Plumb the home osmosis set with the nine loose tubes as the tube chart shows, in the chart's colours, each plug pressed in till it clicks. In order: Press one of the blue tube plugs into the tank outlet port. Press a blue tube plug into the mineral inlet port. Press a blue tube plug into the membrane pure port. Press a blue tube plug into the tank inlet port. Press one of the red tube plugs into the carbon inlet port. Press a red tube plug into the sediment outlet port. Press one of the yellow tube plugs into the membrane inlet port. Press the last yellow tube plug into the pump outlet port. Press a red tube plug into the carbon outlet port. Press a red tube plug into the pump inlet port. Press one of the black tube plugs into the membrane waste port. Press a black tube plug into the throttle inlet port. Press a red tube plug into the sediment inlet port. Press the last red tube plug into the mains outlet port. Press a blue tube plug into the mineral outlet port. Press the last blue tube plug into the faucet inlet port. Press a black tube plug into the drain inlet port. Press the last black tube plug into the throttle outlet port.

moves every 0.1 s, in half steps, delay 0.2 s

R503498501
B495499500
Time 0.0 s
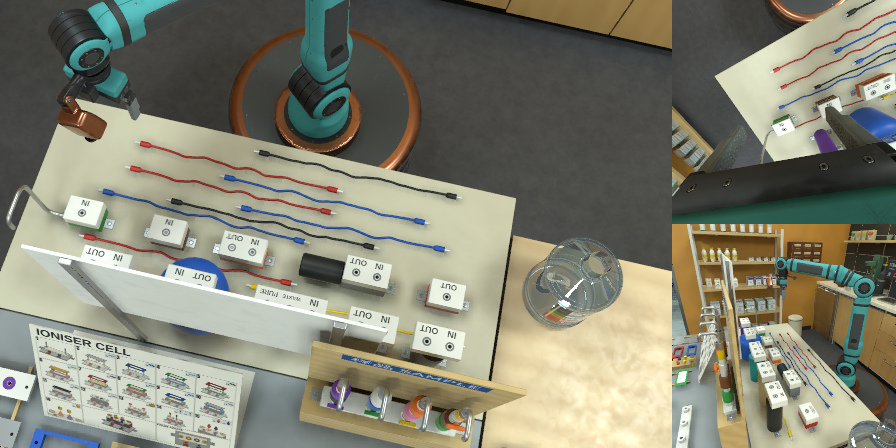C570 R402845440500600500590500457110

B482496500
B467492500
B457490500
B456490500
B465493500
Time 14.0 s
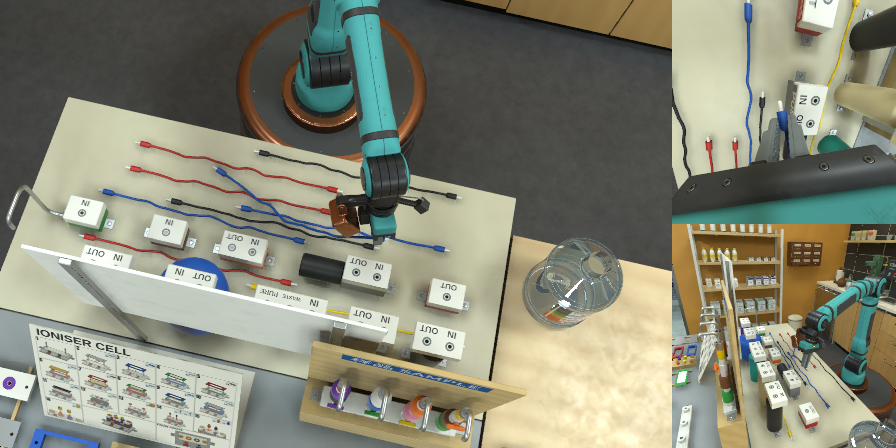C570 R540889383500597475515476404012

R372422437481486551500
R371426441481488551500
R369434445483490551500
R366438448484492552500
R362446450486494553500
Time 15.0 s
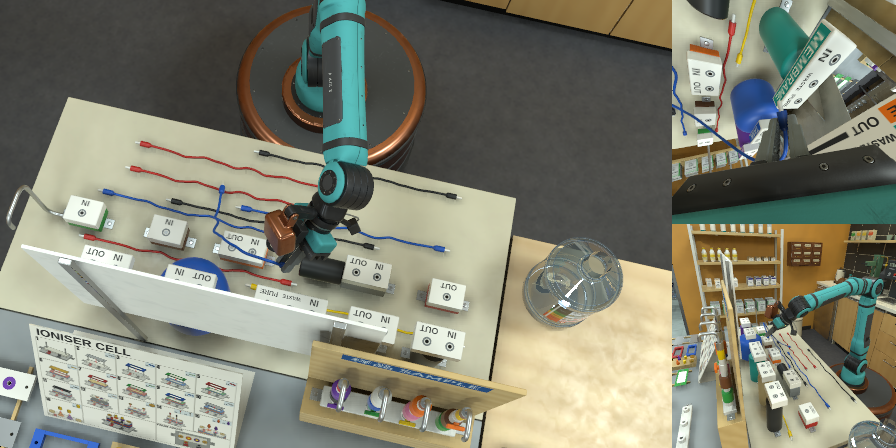C570 R486862359445569453548480414012

R353498476500508541500
R364510480502508538500
R389520486502508533500
R414530491502506529500
R447526496502506522500
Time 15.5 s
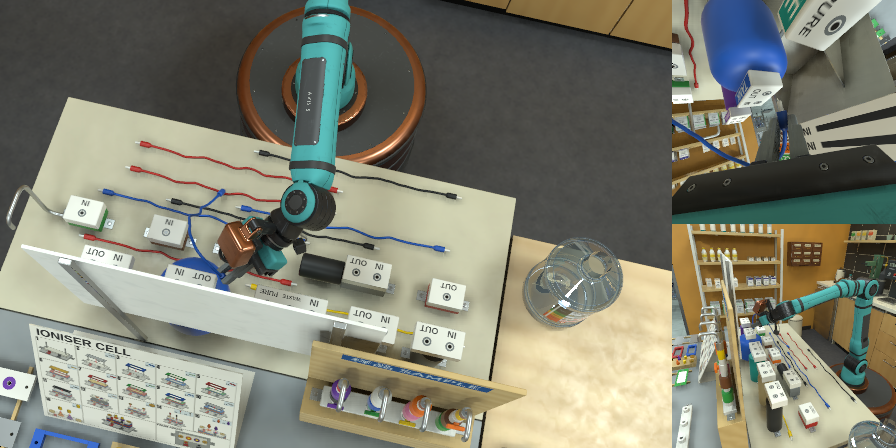C570 R459861353427551455548492413012

R473514499
hold
hold
hold
hold
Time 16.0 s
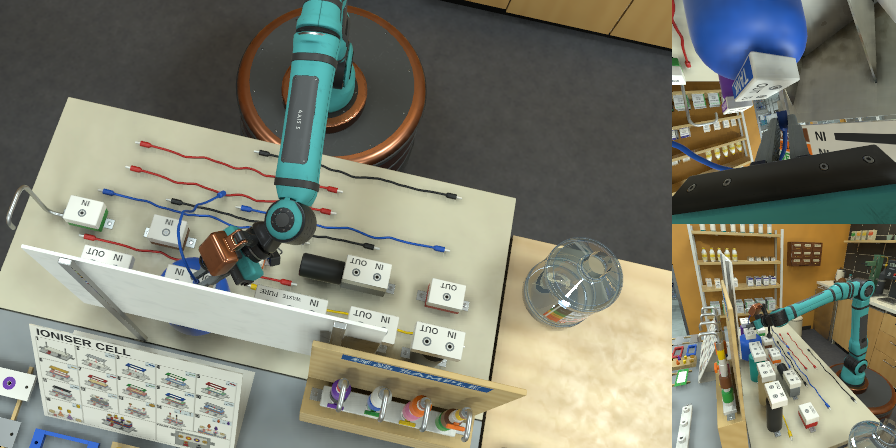C570 R448865352419541458546500411012

hold
hold
hold
hold
hold
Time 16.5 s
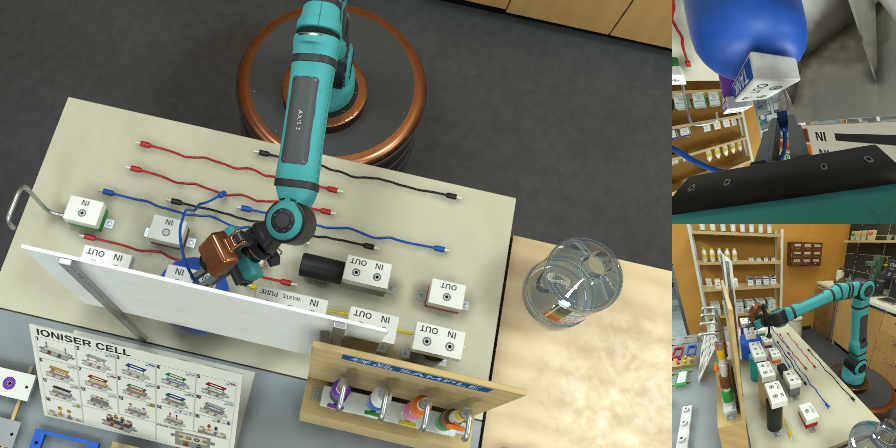C570 R448865352419541458546500411012

hold
hold
R498506504499498502500
R498516504496498503500
R498522504495500504500
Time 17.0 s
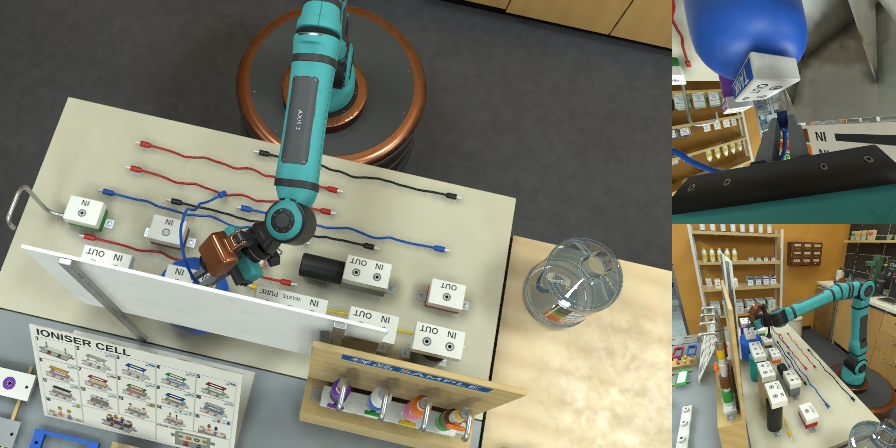C570 R448865352419541458546500411012

R499524502
R499524502499500502500
R499526502
R498524504
R501526503
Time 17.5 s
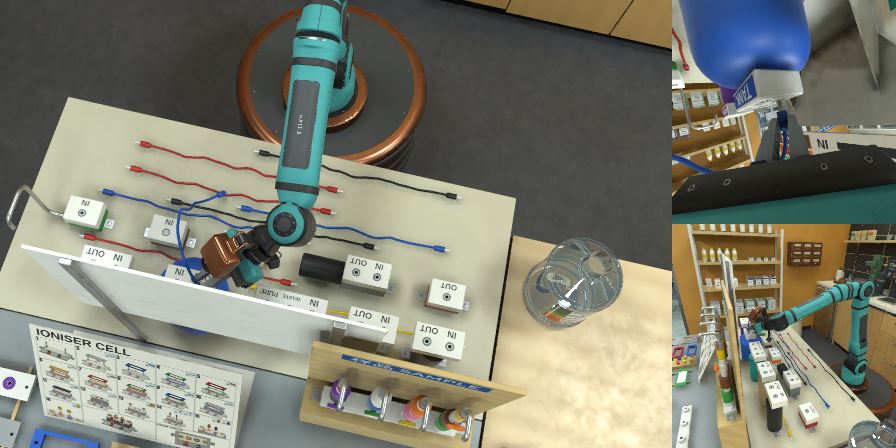C570 R448870352418539457546500411012

R499526502
R499526502
R499524502
R499518502
hold
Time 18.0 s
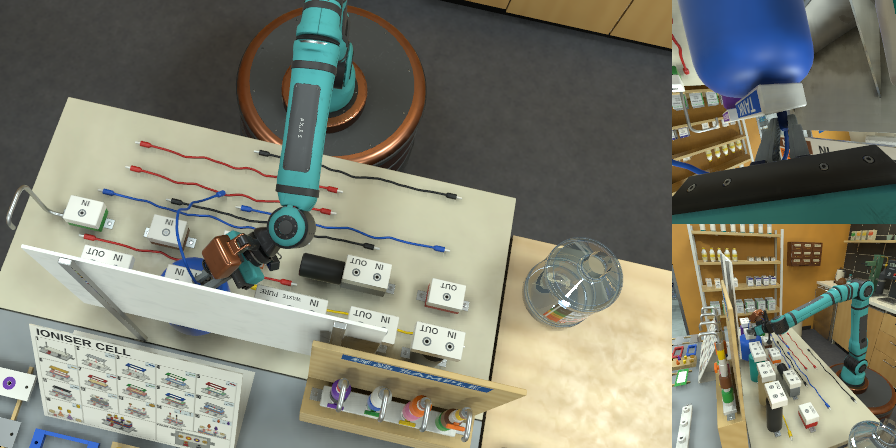C570 R448873352418537457546499411012

hold
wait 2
R499508502
R499502502
hold
hold
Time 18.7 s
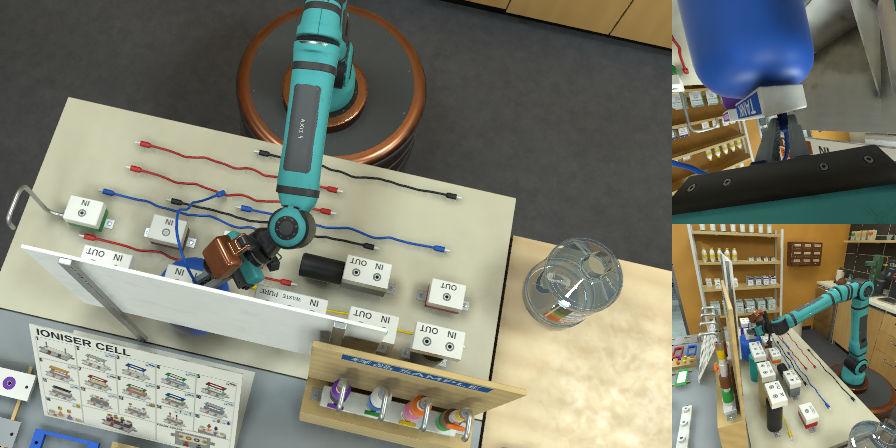C570 R448874352418537457546499411012

hold
R499496502501500498509
R499494502501500498515
R499492502
hold
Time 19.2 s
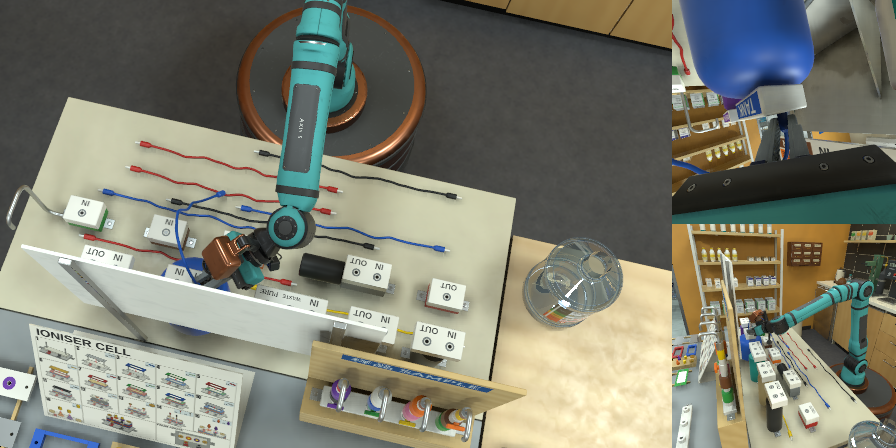C570 R448874352418538457546500411012

hold
hold
hold
R520482517500498496500
R538468535505496491500
R545466566510492480500
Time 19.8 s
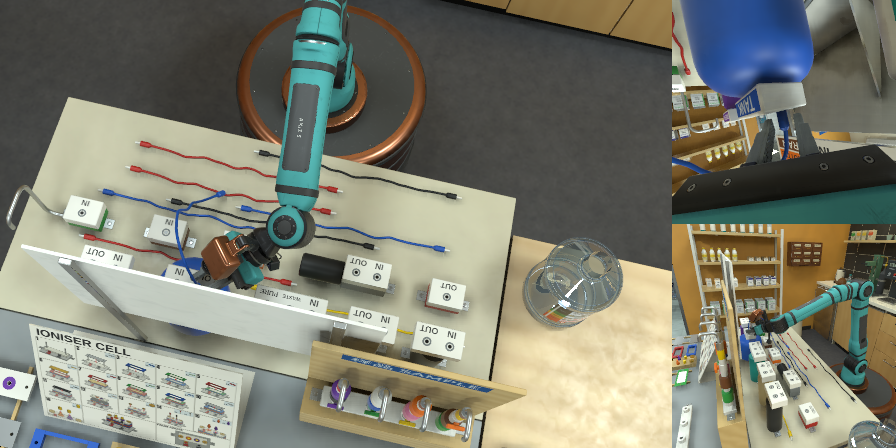C570 R448873352418539458546500411027

R535480588518488474500
R514504601525484466500
R500524603529480464500
R490538599531478463500
R485544595531476465500
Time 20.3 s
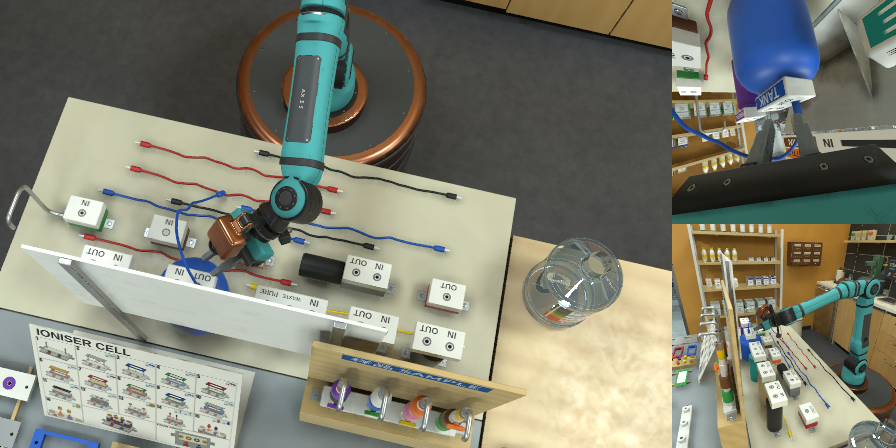C570 R454870366428555457552502415027

R484546591531474465500
R484548590532474466500
R482550588532472466500
R483552588531472466500
R481556589531472466500
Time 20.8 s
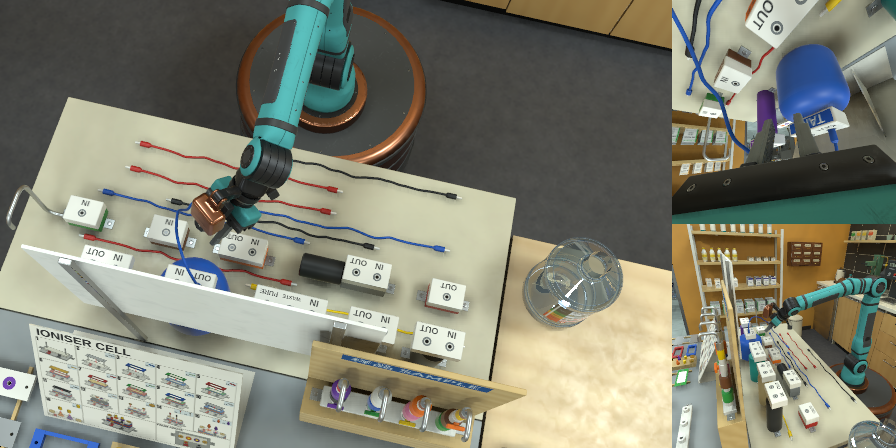C570 R451878382448576461565505424027

R480562590533474468500
R478570591533476467500
R480578588530478467500
R483582569526484472500
R489578545519490479500
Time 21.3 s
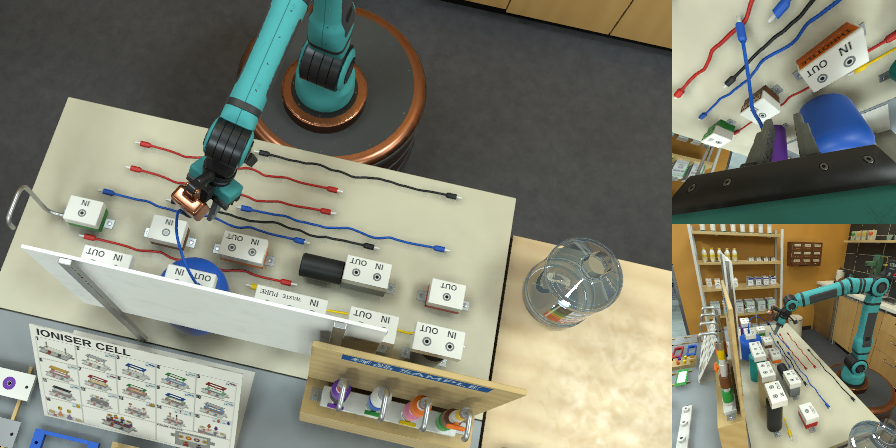C570 R447892401476593474580503440027

R494556523
R498532511506498494500
hold
hold
hold
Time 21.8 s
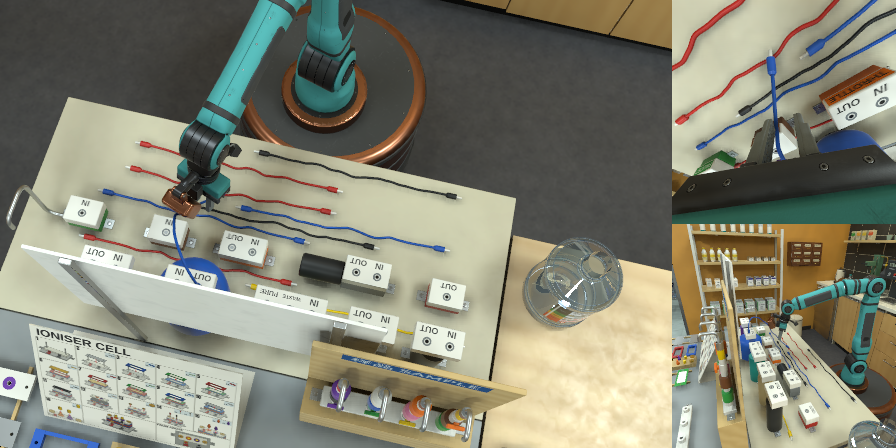C570 R445904409489598482583499445027

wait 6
R503498501
hold
hold
hold
R515500516498502504494
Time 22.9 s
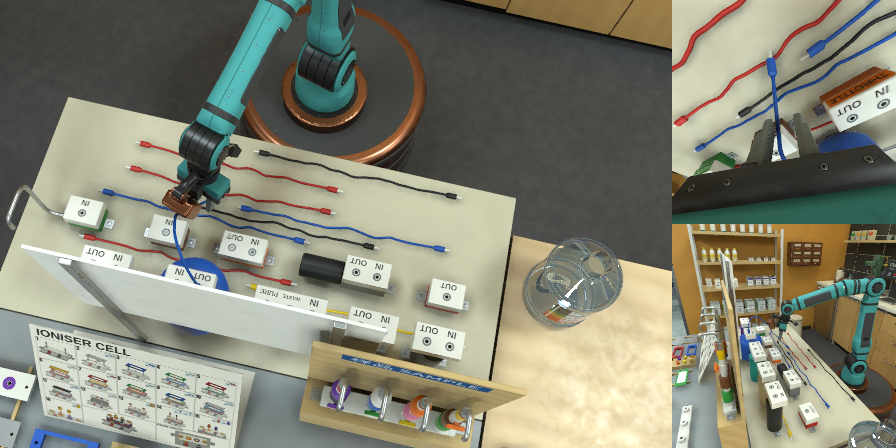C570 R445905409489598483583499445027

R530504531497506507500
R543516551494510509500
R545528563494512509500
R543540568492512506500
R534544564492510503500
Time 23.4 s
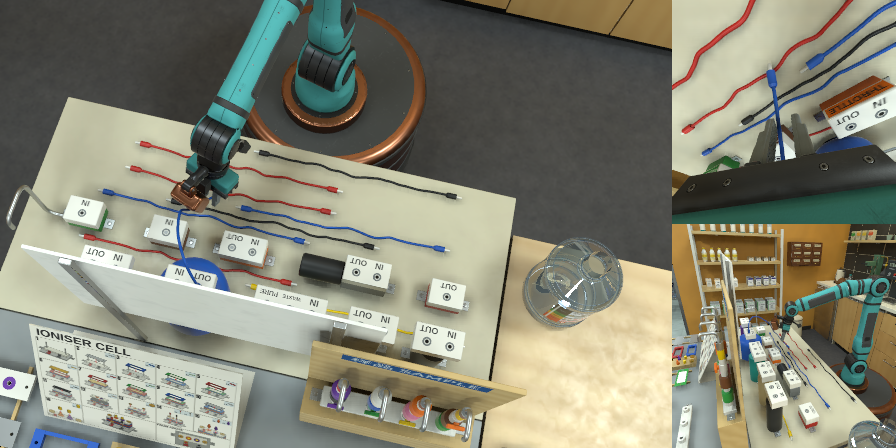C570 R450907415485597481581501441021

R519546546494508502500
R504546522496506501500
R493544501
R487538487
R487528487
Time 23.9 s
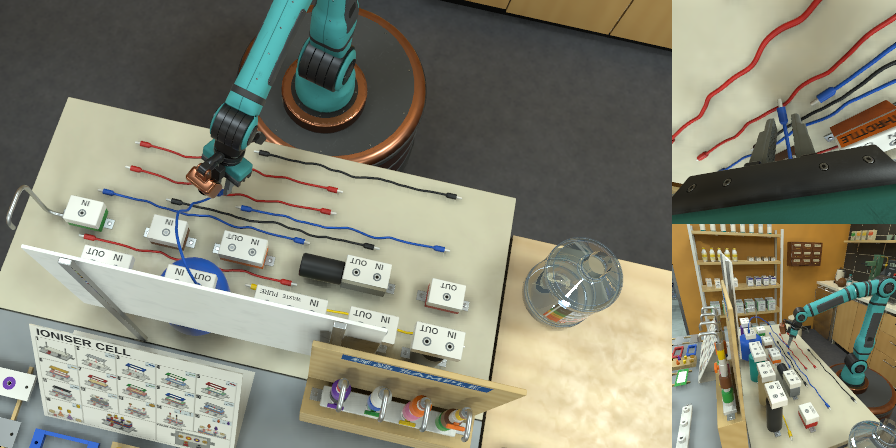C570 R453916422482596478577500437021

R491518489
R495510494
hold
hold
R500498503500500500479
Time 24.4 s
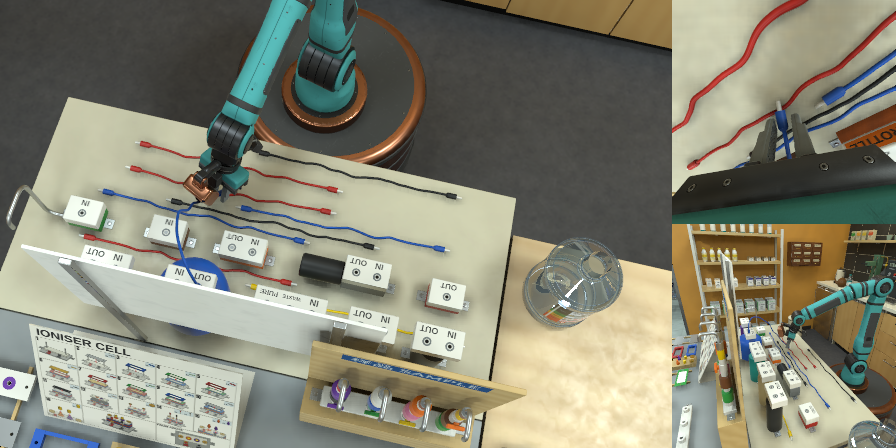C570 R452921420482596478577500437021

hold
hold
hold
hold
hold
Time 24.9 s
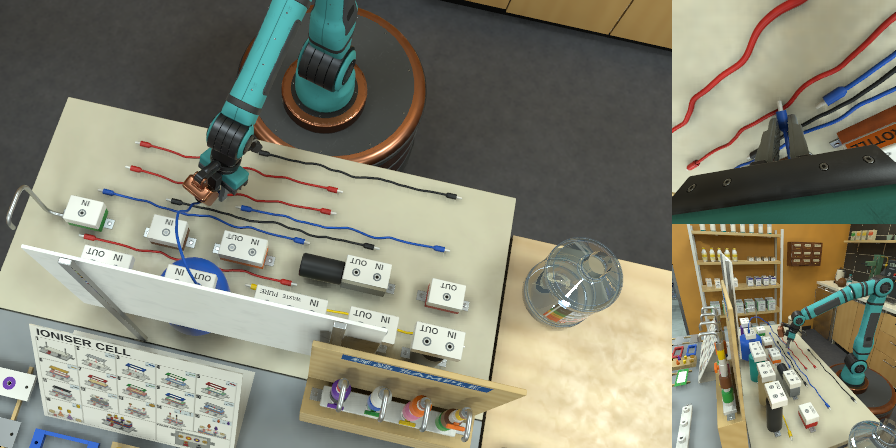C570 R451921420482596478577500437013

hold
R501474502494498502500
R499448498487494506500
R486420483478488511500
R467408462472482513500
R447402438468476514500
R433402422467472516500
R427402417465470516500
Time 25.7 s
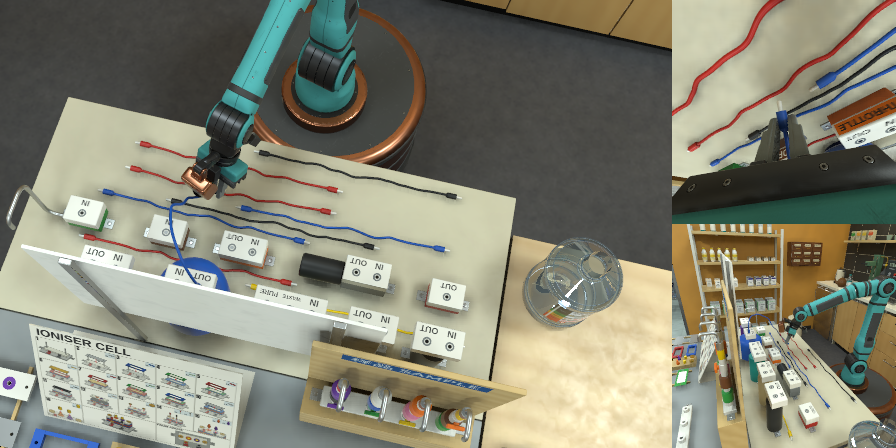C570 R450911418479593468581498441013

R424400415466468517500
R425400416465468515500
R425402417465466515500
R425406415465464515500
R426406415467464515500
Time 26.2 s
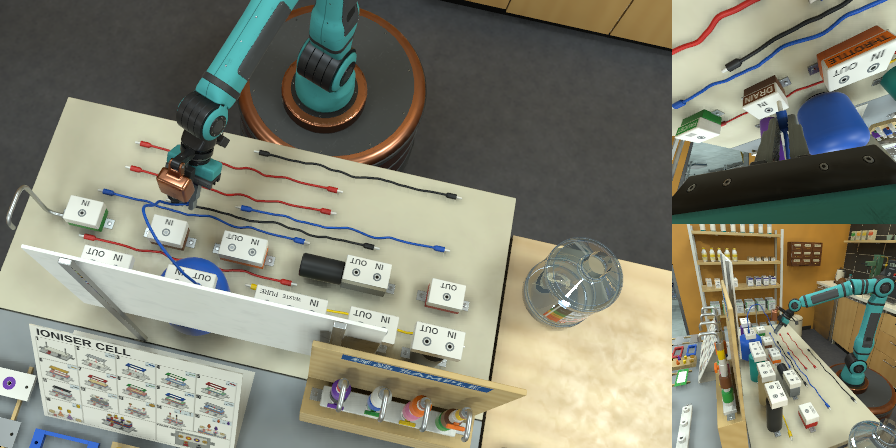C570 R434890400480579442592495462013

R425410413466464513500
R426412410466464511500
R427418405465462510500
R428424402465464508500
R431438401466466506500
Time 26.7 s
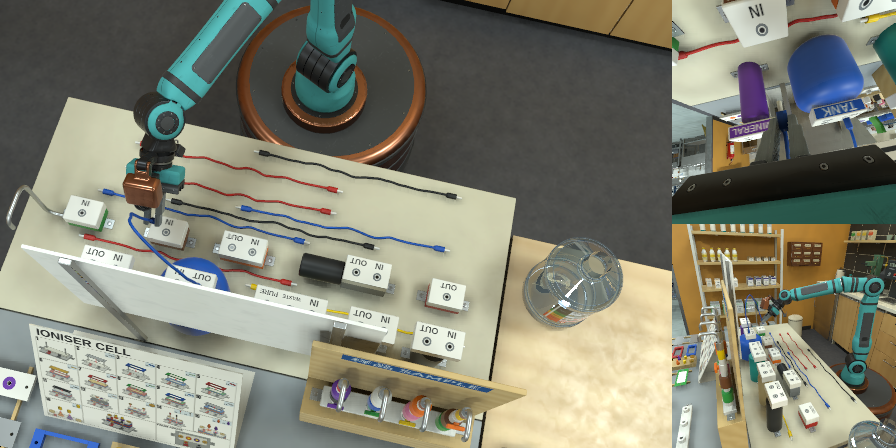C570 R419873383491563423599498487013

R439456405468470504500
R451482420472474500500
R464502439476480497500
R480510463484486497500
hold
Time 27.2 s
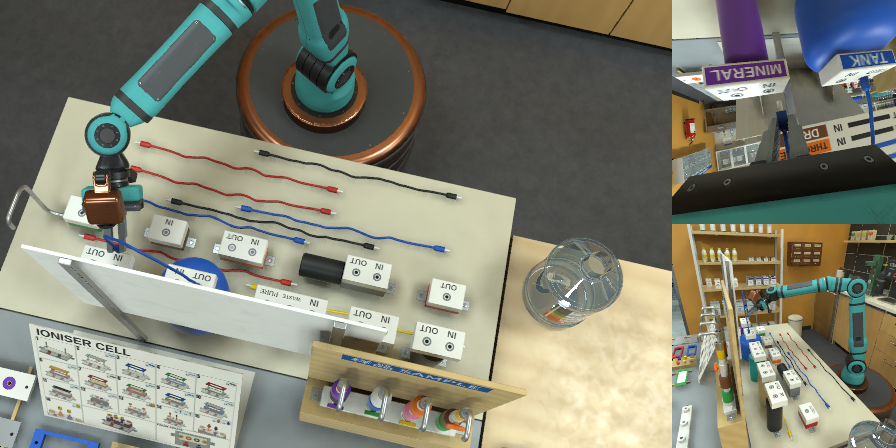C570 R406864364507546411600500508013

R501502494496498500500
hold
hold
hold
hold
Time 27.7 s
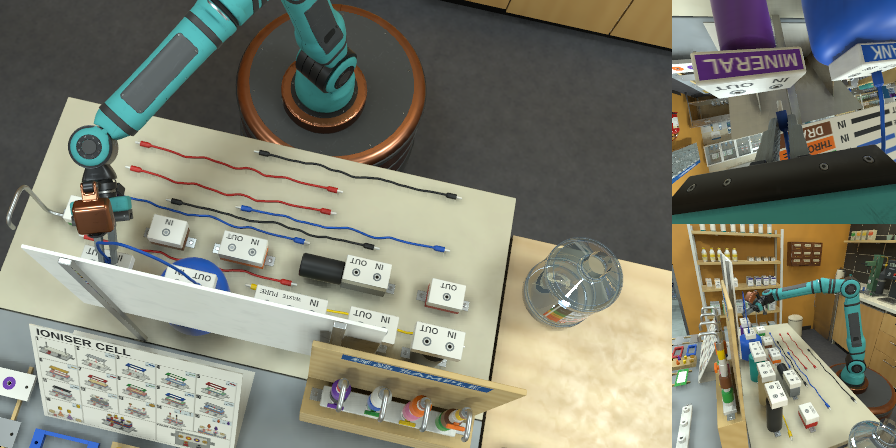C570 R404865361511541409599500512013

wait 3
R504496500
hold
hold
R504506499504498500500
R504516497506498501500
R504522497
R504522499
R504522501
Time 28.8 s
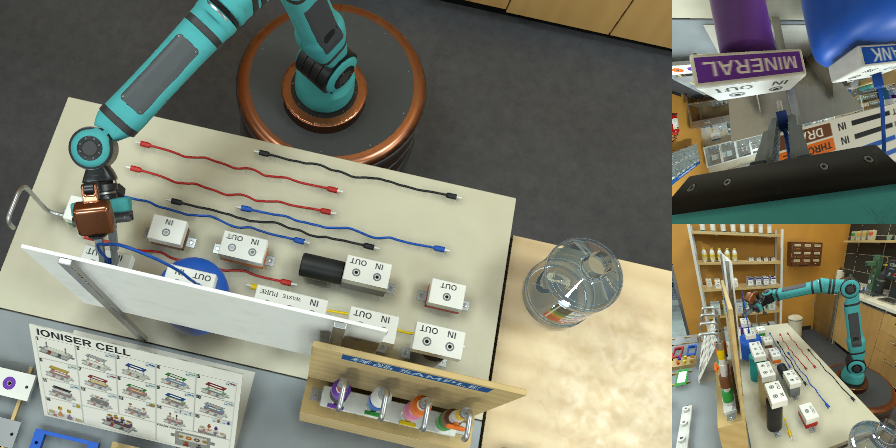C570 R405866361512542410599500513013

R504524501
R502526500
R502526500
R504528501
R504524501
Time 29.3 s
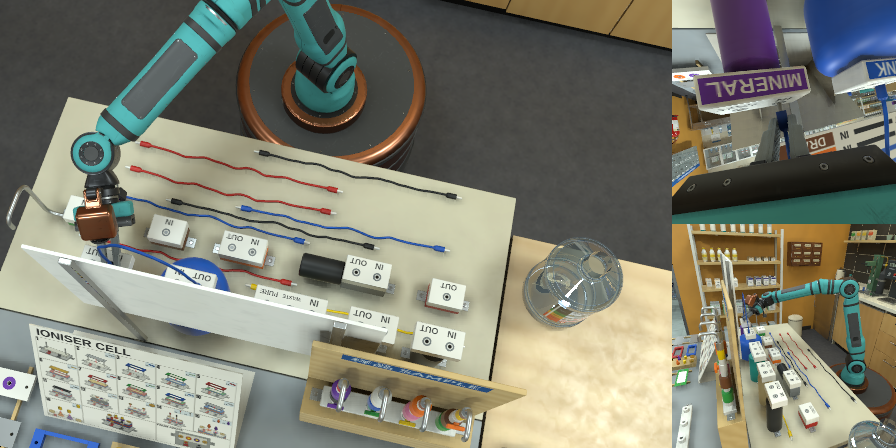C570 R405871360512543410599500513013

R504524501
hold
hold
hold
R504508501
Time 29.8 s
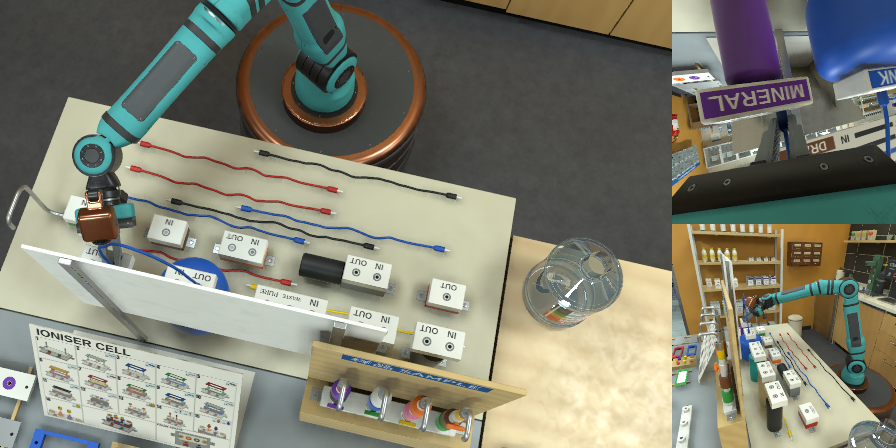C570 R405873360511542410599500513013

R504502501
R504500501
hold
hold
hold
R504496501502500500509
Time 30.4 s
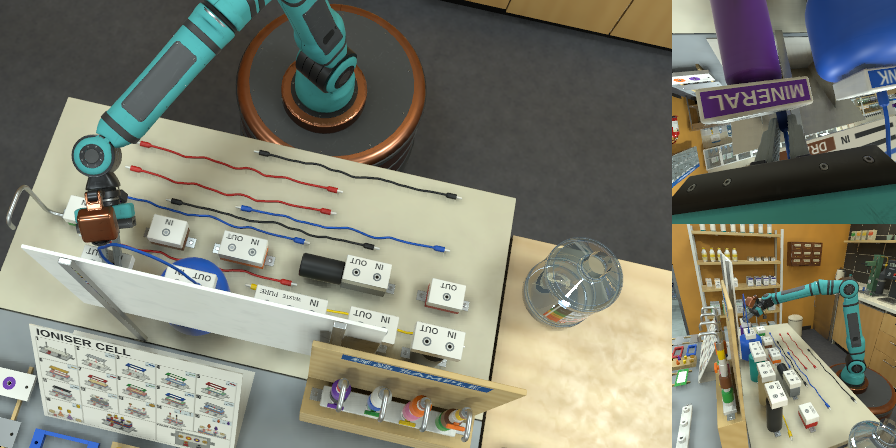C570 R405873360512543410599500513013

R504492501502500500514
R504490501
hold
hold
hold
hold
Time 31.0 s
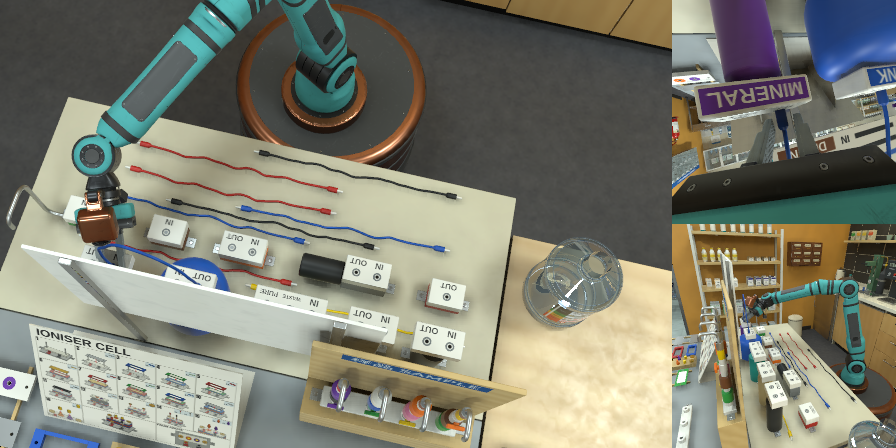C570 R405873360512544411599500513027

hold
R511486526507500495500
R521476553516502488500
R548474581525504481500
R573484594531506476500
R599504597535508474500
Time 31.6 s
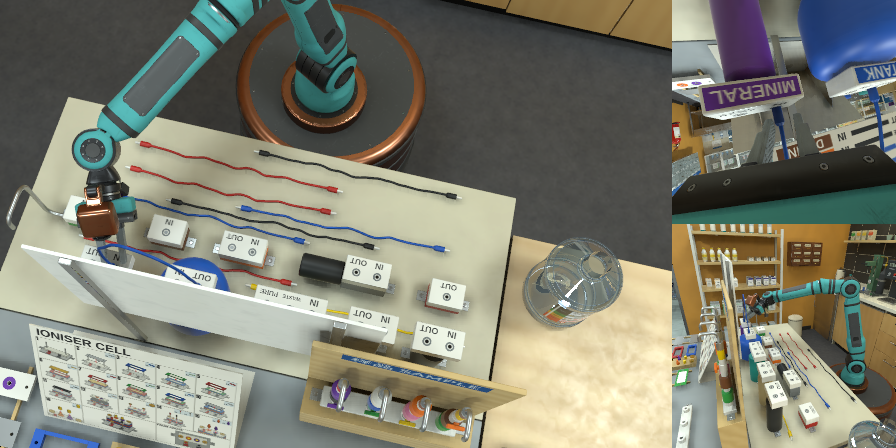C570 R407871365513547413599496512027

R615518591539512474500
R625528584539514473500
R631532577538514475500
R634536569539516473500
R638536562538518474500
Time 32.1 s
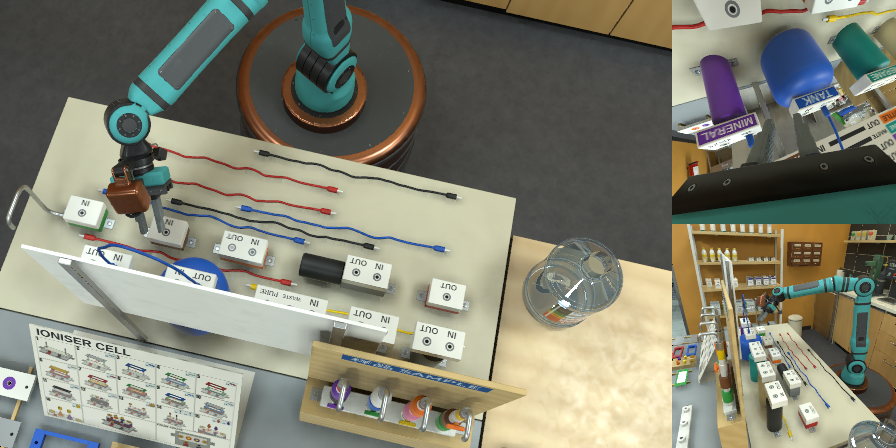C570 R429873384518565426597474500027

R640538553539522475500
R642536549538522475500
R640536540539524475500
R639536535538526477500
R639536530537528476500
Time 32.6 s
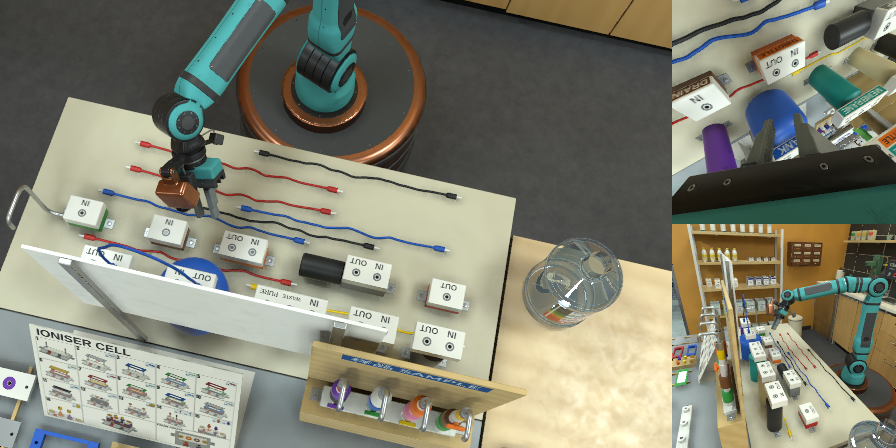C570 R457881394521579442589460478027

R640534525537530478500
R639534521536530477500
R638532516534532479500
R638532512534532479500
R640532508534534480500
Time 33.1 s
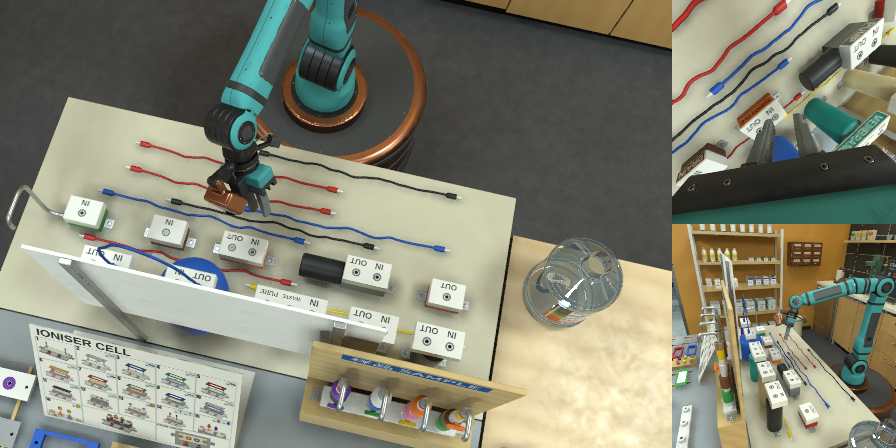C570 R484888399524588459575457450027

R640530506534534479500
R640530501532536479500
R641530498531536480500
R643530495531536482500
R646530493531538481500
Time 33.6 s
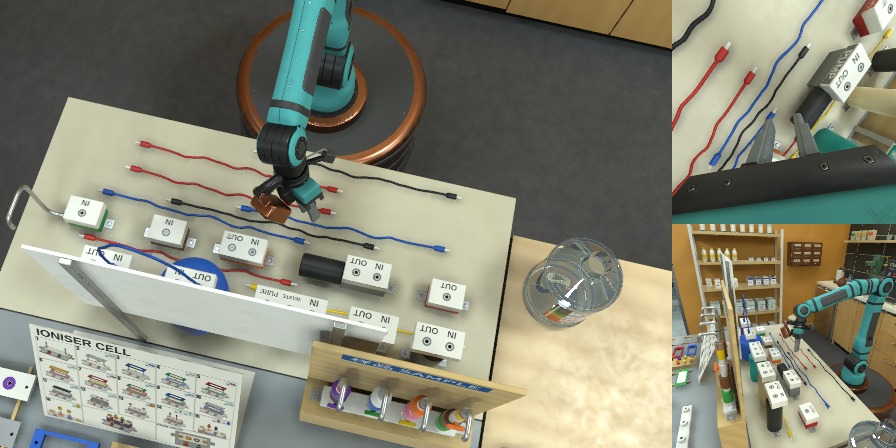C570 R512895400527592473554462425027

R646528490531538481500
R647526488528538481500
R647526485529538480500
R648524481527538480500
R649522479525540480500
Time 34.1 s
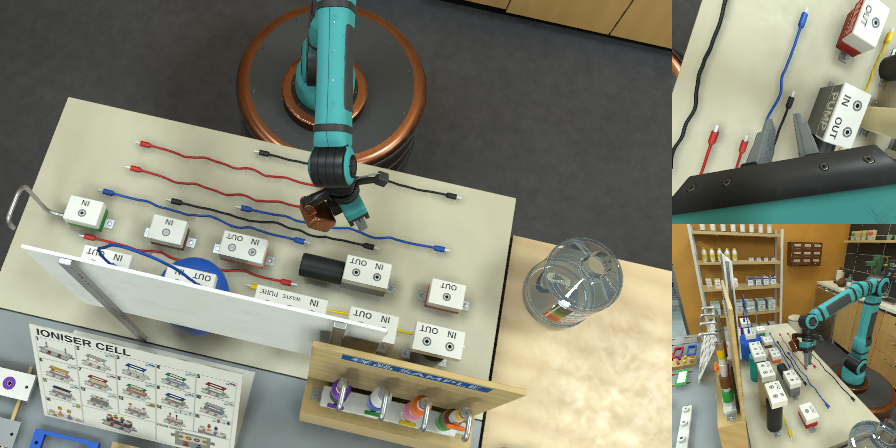C570 R540901397533593485528475407027

R649522478525540481500
R648522477524540480500
R641526478523538478500
R629532477519538479500
R602542482516534480500
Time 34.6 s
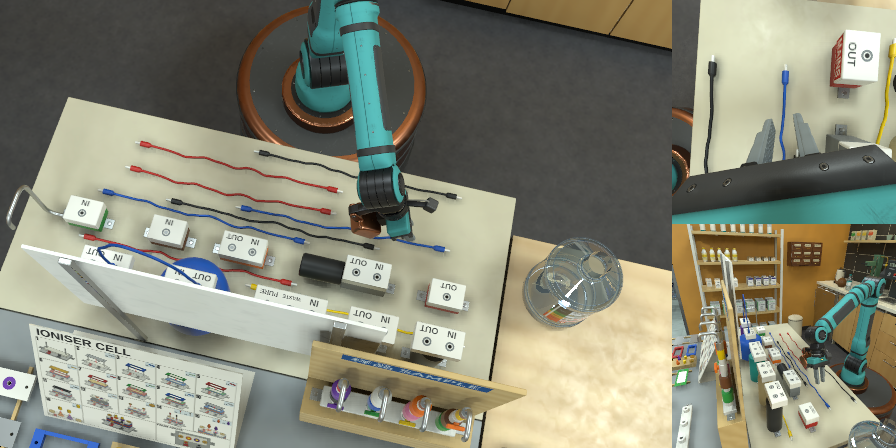C570 R567906393540591490502488401027

R573548488513530481500
R542538494509520487500
hold
R506506499501504496500
hold
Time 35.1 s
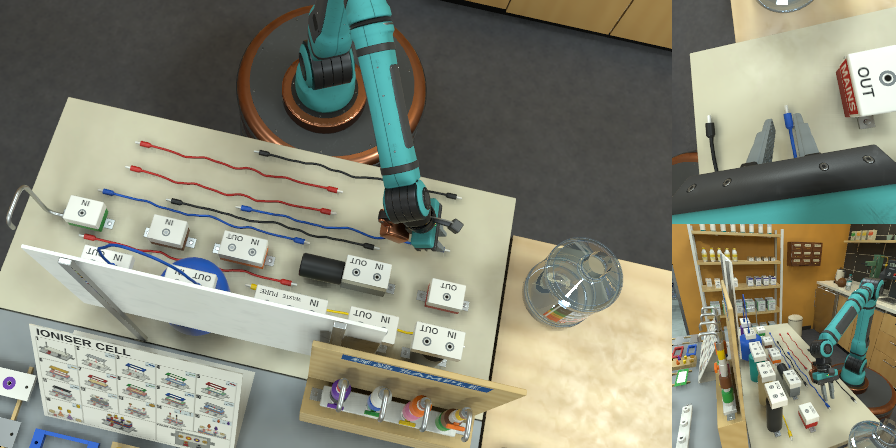C570 R584915390548587490481500402027

hold
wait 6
R496498503
hold
hold
R496496503
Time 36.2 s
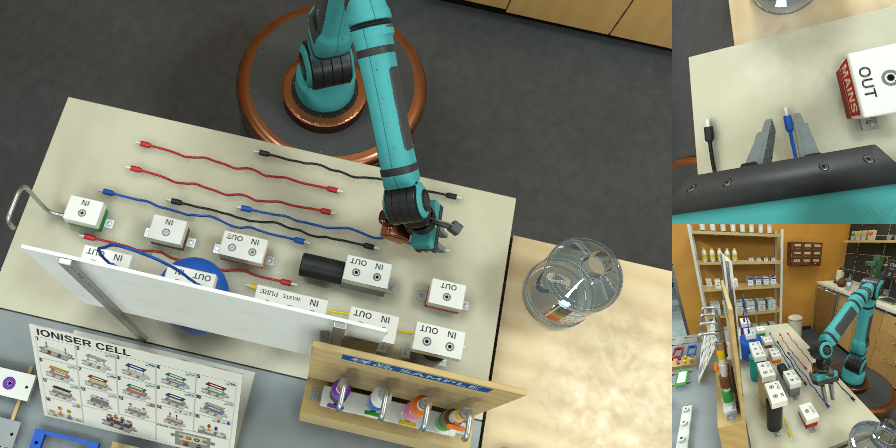C570 R584915390549587490481500402027

hold
hold
hold
R496510499500502500494
R493524495
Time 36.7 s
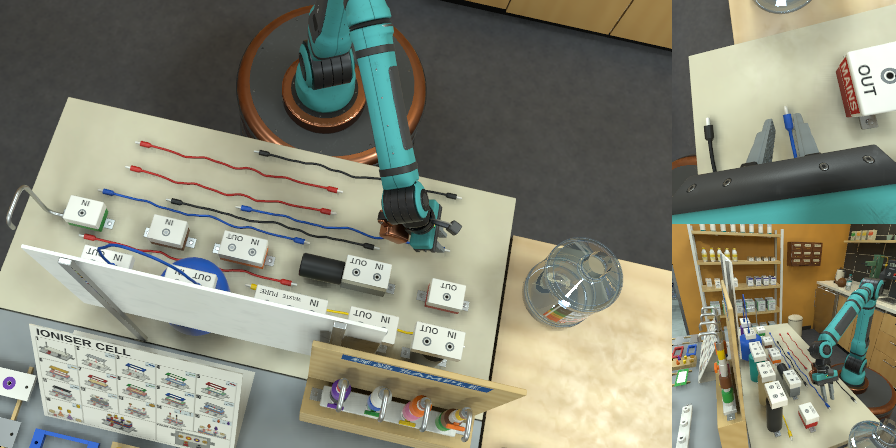C570 R584915390549587490481500402027

R493538495
R496540499
R498534500
R500522502
R500512502
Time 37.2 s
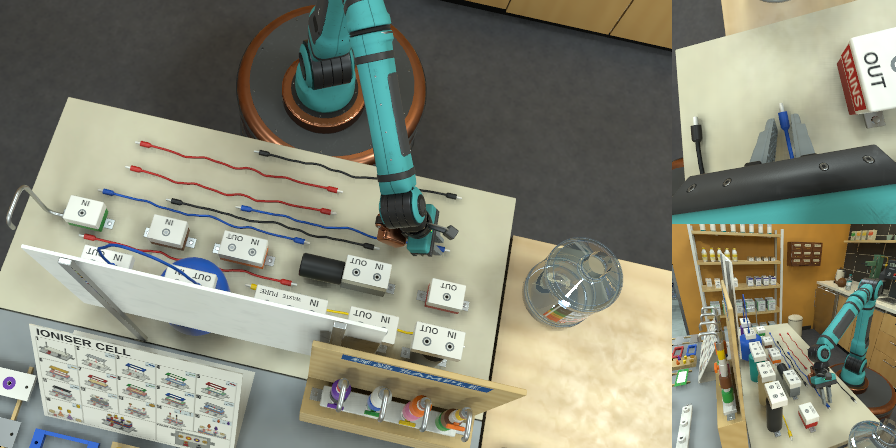C570 R583921389549587490480500402021

hold
R498500502
R498498502498500500479
R498498502
hold
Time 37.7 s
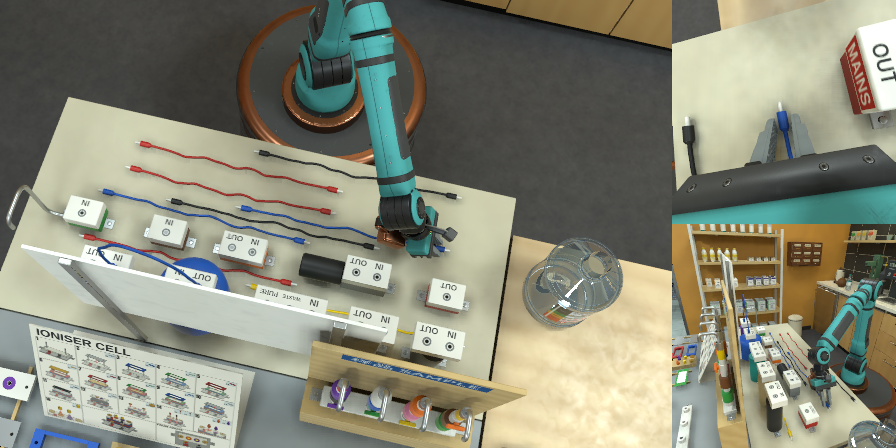C570 R583923389549587490480500402021

hold
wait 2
R498474498499498506500
R495450495497494513500
R488422482492488522500
R482406469490484531500
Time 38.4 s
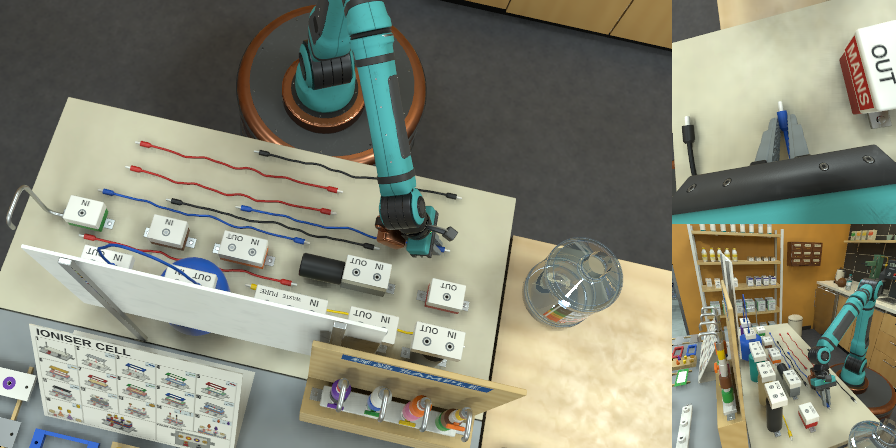C570 R583921389547588490481499402012

R470398455488482537500
R459398445488480540500
R446402438487478544500
R436406435486478543500
R427412434486478545500
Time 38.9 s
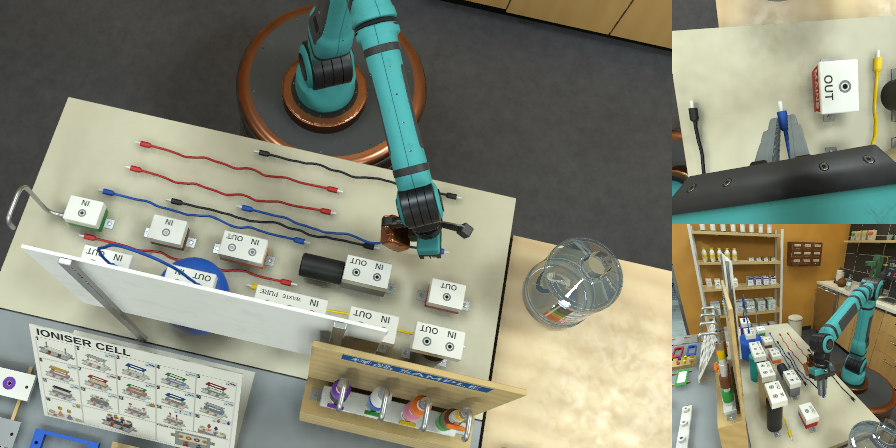C570 R578904382529595488493489401012

R419414433486480544500
R412416433487480544500
R406418435487480545500
R400422437487478545500
R396426440487478547500
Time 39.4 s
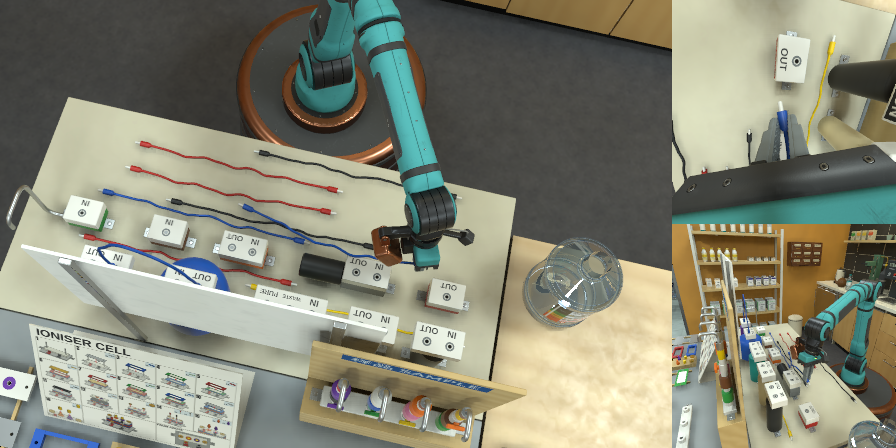C570 R563887368502598482512481402012

R391428443487480546500
R385430446485480546500
R381434452487480546500
R377438458487480546500
R370442465487482546500
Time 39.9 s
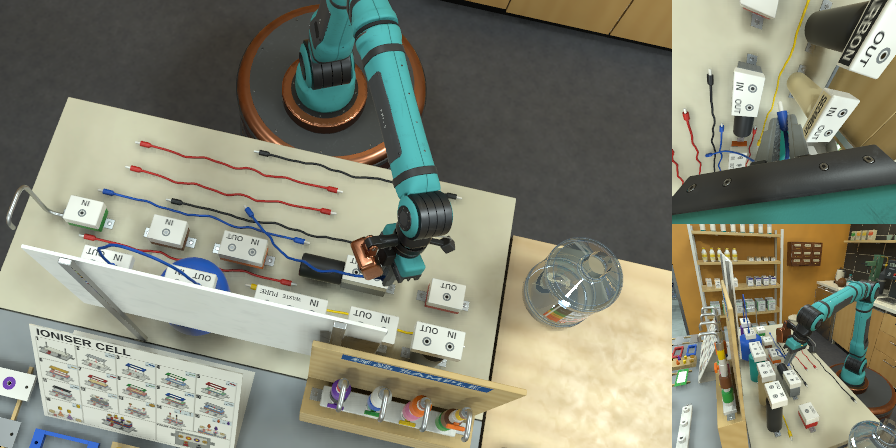C570 R542873356476593472532480407012

R368446469487482547500
R361452476487484547500
R359460478487484547500
R355468482488484548500
R354476484486486548500
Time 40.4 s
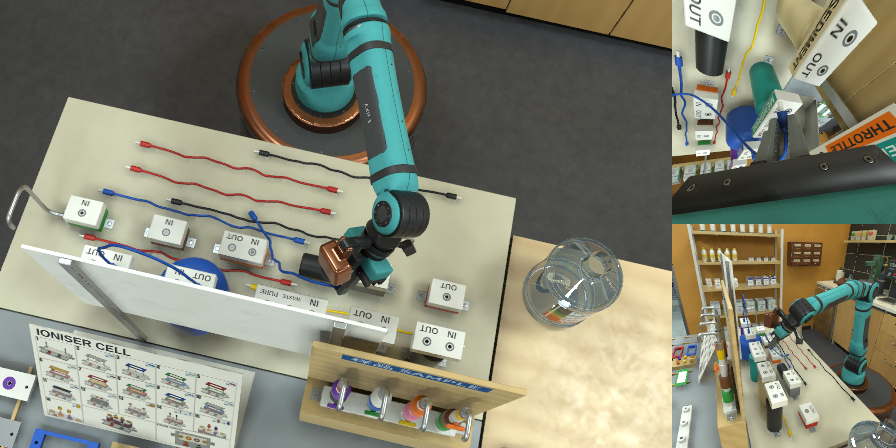C570 R517863349453579460549486414012

R360490486488488546500
R375506487488490543500
R403524489491492538500
R431536490493496530500
R461532496496498519500
